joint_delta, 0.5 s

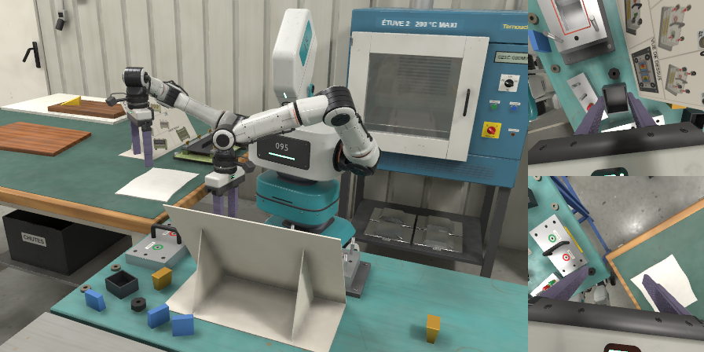R joints 142 63 -115 95 -65 110 -124, 399 -381 1122, 0 0 -100, -42 -91 0, 128. L joints 134 4 -126 87 -42 70 -25, 447 13 1013, 2 1 -100, 99 10 2, 54. Torso joints 329. Base. Camera 1331 764 1622, -76 -54 -37, -58 81 1

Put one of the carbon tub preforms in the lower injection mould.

R499501499502499498501500 L614679495687466553546493 T501
